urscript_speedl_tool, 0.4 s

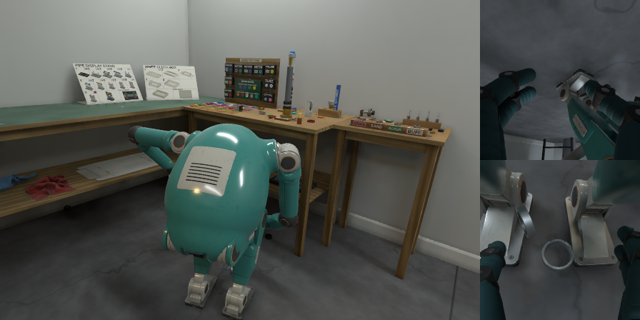R -37 950 1189, -35 56 -75, -94 -17 31, 126, tips 0 -72 147, 12 71 148, -12 72 147. L -343 803 1447, 14 87 -47, 96 0 29, 54, tips 0 36 146, 12 -35 147, -12 -35 147. Base. Camera 1074, 1 32 95, 100 -3 0

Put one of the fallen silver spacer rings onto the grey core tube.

speedl(in_tool([0.000, 0.000, 0.000, 0.00, 0.00, 0.00]), a=5) # right
rq_move(36) # right
set_thumb([0.000, 0.031, 0.001]) # right
set_index([0.000, -0.028, 0.000]) # right
set_middle([0.000, -0.032, 0.000]) # right
speedl(in_tool([0.000, 0.000, 0.000, 0.00, 0.00, 0.00]), a=5) # left
rq_move(145) # left
set_thumb([0.000, 0.000, 0.000]) # left
set_index([0.000, 0.000, 0.000]) # left
set_middle([0.000, 0.000, 0.000]) # left
set_base([0.000, 0.000, 0.000])
